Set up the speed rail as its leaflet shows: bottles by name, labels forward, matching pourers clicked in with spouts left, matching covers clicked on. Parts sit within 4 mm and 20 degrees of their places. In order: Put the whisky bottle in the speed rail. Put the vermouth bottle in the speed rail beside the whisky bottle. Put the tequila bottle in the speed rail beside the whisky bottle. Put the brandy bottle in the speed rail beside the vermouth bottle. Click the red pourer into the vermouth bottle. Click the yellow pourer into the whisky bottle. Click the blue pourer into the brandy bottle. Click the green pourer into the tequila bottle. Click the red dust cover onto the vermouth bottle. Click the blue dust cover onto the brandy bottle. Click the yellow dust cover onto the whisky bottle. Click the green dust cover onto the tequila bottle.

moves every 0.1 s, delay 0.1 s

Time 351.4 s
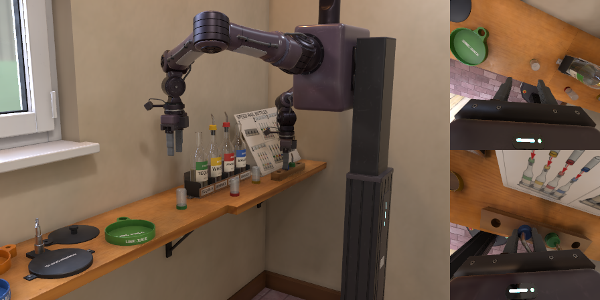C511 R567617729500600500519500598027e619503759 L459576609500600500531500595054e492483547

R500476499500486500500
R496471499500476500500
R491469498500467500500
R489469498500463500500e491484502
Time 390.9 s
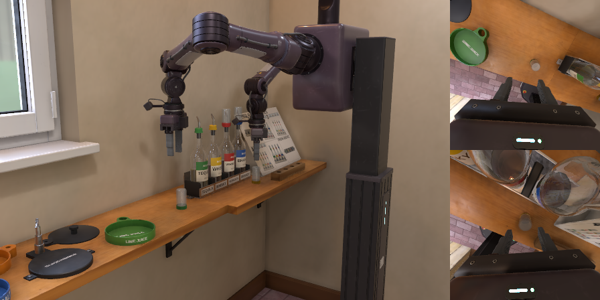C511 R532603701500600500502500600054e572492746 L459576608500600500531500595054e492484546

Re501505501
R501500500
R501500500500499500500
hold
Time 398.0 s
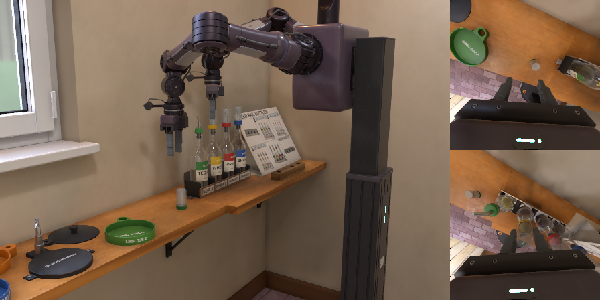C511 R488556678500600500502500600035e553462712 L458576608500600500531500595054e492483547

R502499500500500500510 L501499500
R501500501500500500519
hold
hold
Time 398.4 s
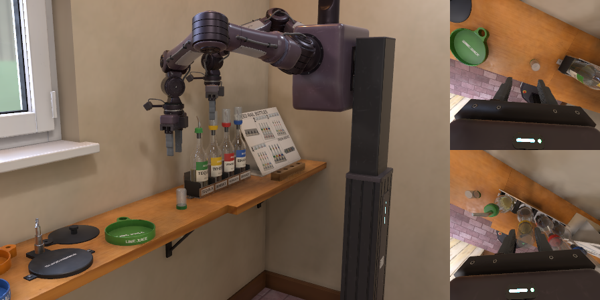C511 R487556678500600500502500600054e553463712 L458576608500600500531500595054e492483547

hold
R502498500 L501501501
R502489500 L502509504500499500500
R503480501 L504519507500498500500e492508510
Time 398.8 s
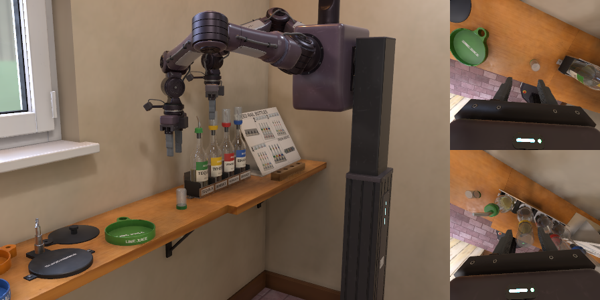C511 R488554678500600500502500600054e553462711 L458578609500600500530500595054e491483548

R506478502 L506531511500497500500e489516513
R511480503 L507540515500495500500e486520519
R523486506 L508543516500493501500e486521521
R535492511 L508541516500494501500e488521520
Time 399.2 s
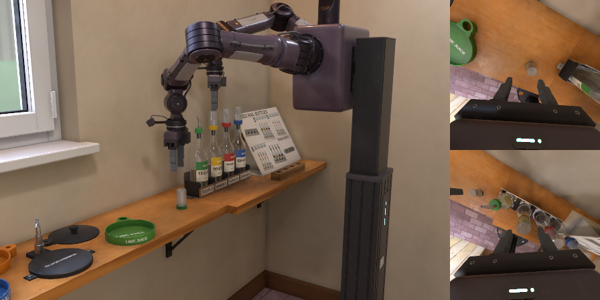C511 R492545680500600500502500600054e558456715 L460595615500600500523500597054e486491555

R547499515e526494531 L507533512500496500500e491516518
R553503517e530495534 L504522507e494510513
R553506519e531499534 L502510503501499501500e497504507
R551510520e532504532
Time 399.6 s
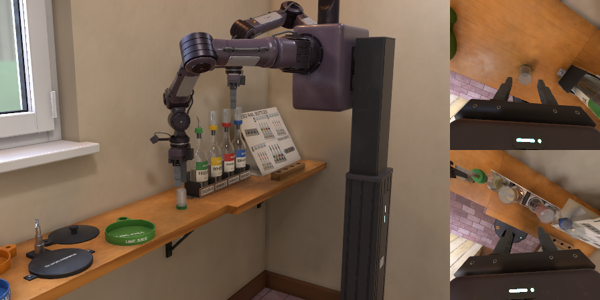C511 R514547687499600500502500600054e572454730 L462606618500600500519500598054e483496560

R548513521e532507529
R543514521e530508525
R534512518e524507519
R523508513e517505512
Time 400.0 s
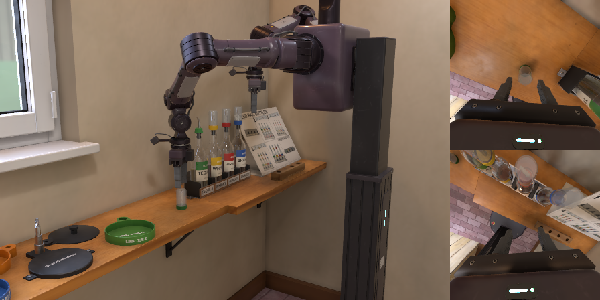C511 R532552696499600500502500600054e586457742 L462606618500600500519500598054e484496560

R513504507
hold
hold
hold
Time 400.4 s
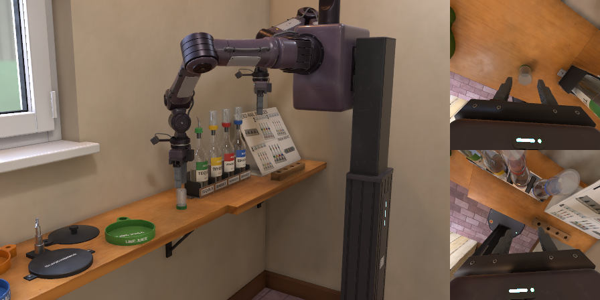C511 R534553698500600500502500600054e588458743 L462606618500600500519500598054e484496559

hold
hold
R502500501 L502499501
L502499501
hold
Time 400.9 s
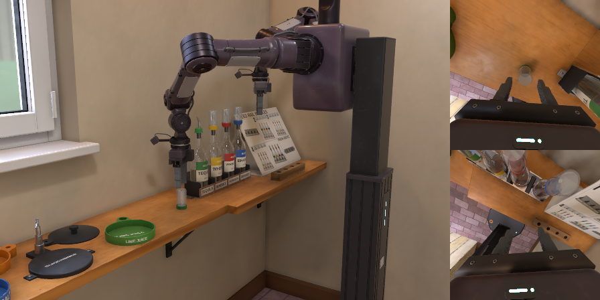C511 R534554698500600500502500600054e588458743 L462606618500600500519500598054e483496560

hold
L502510500
L503521500
L502524500
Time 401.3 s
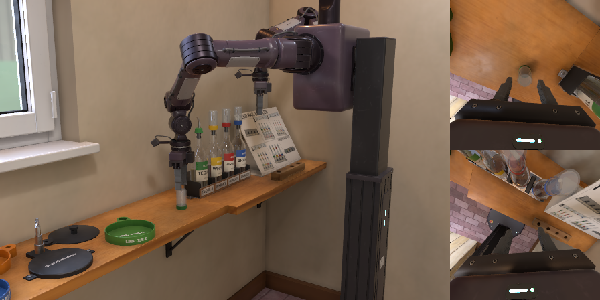C511 R535554698500600500502500600054e588458743 L463610618500600500519500598054e483498561

L501521501e498514507
L501512500e499513505
L501503500
hold
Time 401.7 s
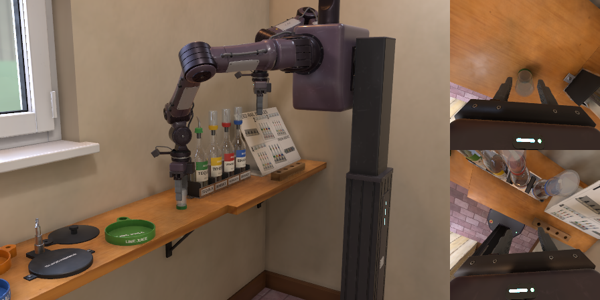C511 R534554698500600500502500600054e588458743 L462616619500600500519500598054e483502563

L502499500500500500460
L502499500500500500460
L501499500500500500460
hold
hold
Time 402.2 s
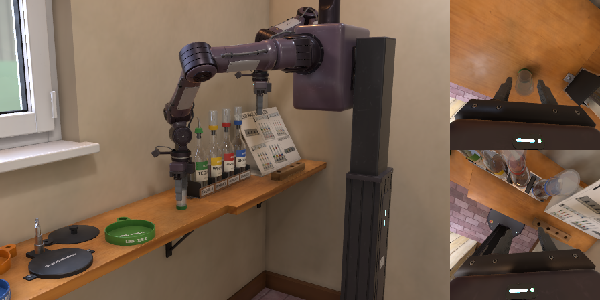C511 R534554698500600500502500600054e588458743 L462617618500600500519500598053e483502562

L501499500500500501460
L502499500500500501490
L502499500500500500490
L501499500500500500490
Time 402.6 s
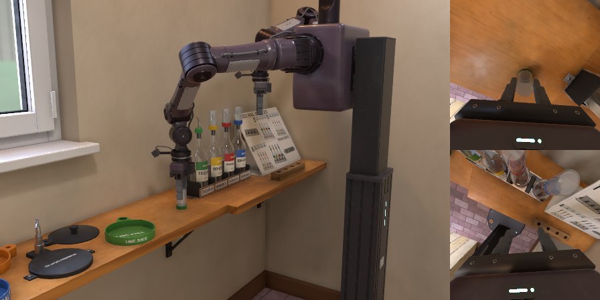C511 R534554698500600500502500600054e588458743 L463617618500600500519500598035e483502562

hold
hold
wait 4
L501485500
L502470502
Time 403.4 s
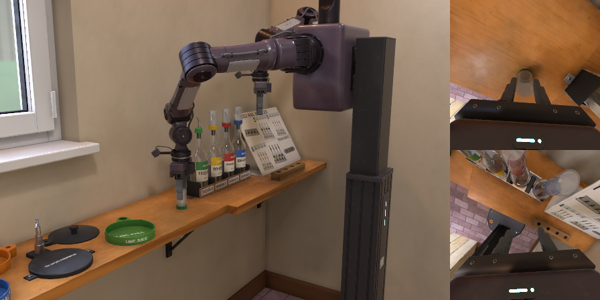C511 R534554698500600500502500600054e588458743 L463616618500600500519500598035e483501561

L502456507
L503446514
L503442520
R501500501 L503442524e495478515
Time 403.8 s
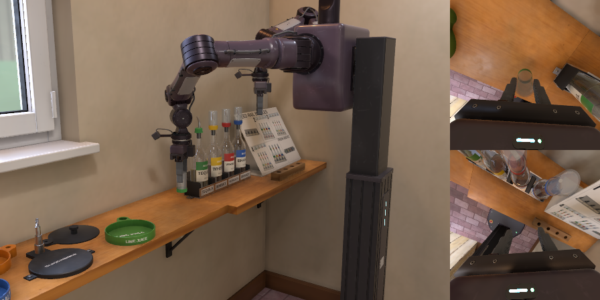C511 R535554698500600500502500600054e588458743 L463596623499600501519499598035e484494559

L503442527e494471521
L504442527e497460524
L505442526e501454525
L505442527e504454527
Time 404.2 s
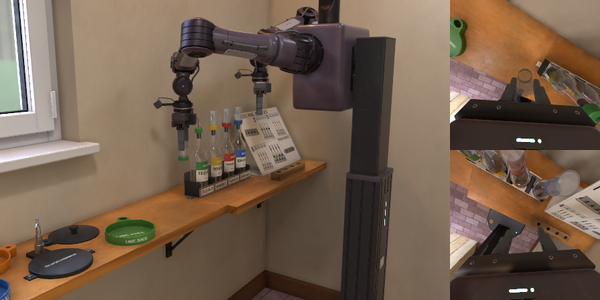C511 R534554698500600500502500600054e588458743 L464570634500600500519500598035e483478567

L507443529e508454529
L510446530e512456531
L516451533e515459532
L520458534e516465533
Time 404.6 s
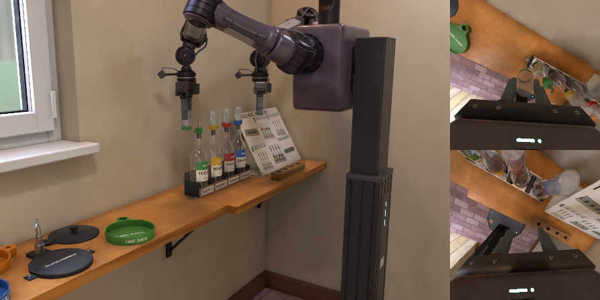C511 R534554698500600500502500600054e588458743 L467546647500600500519500598035e488458579

L521471530e511478528
L518485523e505490522
L512500513
L505510505
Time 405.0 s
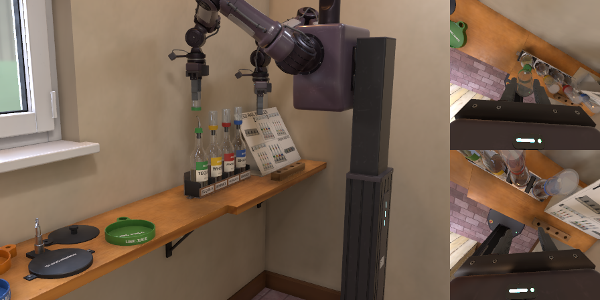C511 R535554698500600500502500600054e588458743 L475535660499600500519500598035e492452588

L502509501
hold
hold
hold
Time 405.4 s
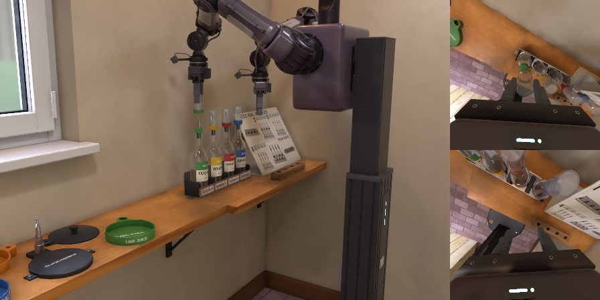C511 R534554698500600500502500600054e588458743 L475539660500600500519500598035e491453588

hold
hold
L500500499
hold
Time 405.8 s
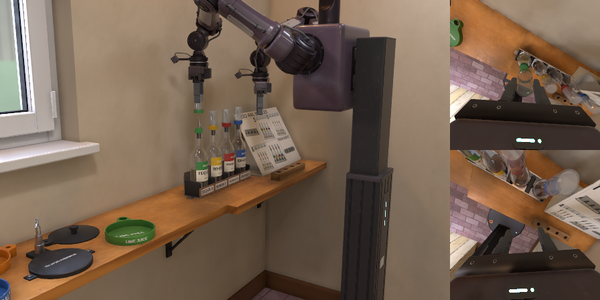C511 R534554698500600500502500600054e588458743 L475539660500600500519500598035e491453588

L501500499
hold
hold
L502504498
L502509497
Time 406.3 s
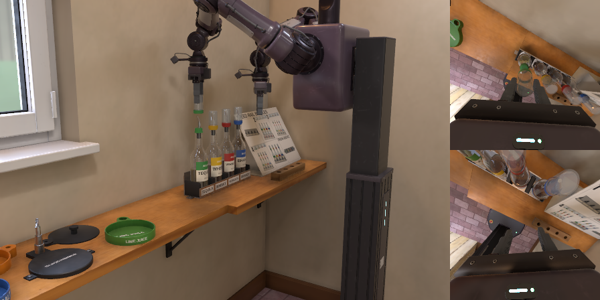C511 R535554698500600500502500600054e588458743 L476540660500600500519500598035e490453588

L501515498
L501519499
L501521499
L501520499
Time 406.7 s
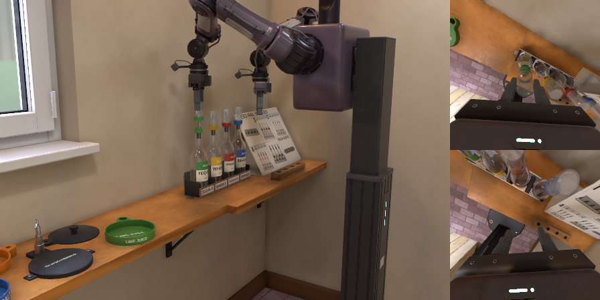C511 R534554698500600500502500600054e588458743 L476548660500600500519500598035e488457588

L501517499
L502515499
L502513499
L502512500
